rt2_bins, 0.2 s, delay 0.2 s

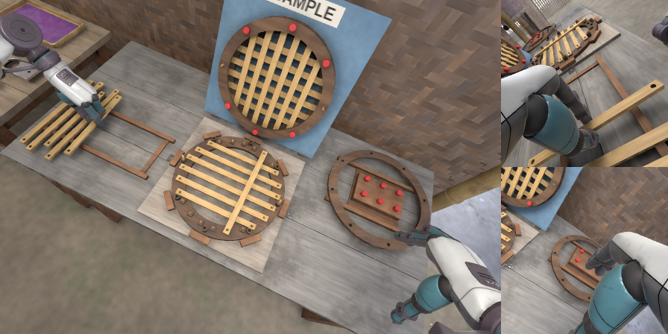R 554 -359 277, 0 0 -100, 100 0 0, 119, tips 21 -14 152, 30 130 154, 6 130 155. L 704 501 51, 0 -8 -100, 3 100 -8, 0, tips 29 -46 154, 29 -79 158, 7 -50 81. Base. Camera 386 -57 729, 48 7 -87, 37 -92 13

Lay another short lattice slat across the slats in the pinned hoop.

0 128 128 128 128 128 128 0 128 128 128 128 128 128 128 128 128 128 95 137 128 128 128 255 128 128 128 128 128 128 128 128 128 128 128 128
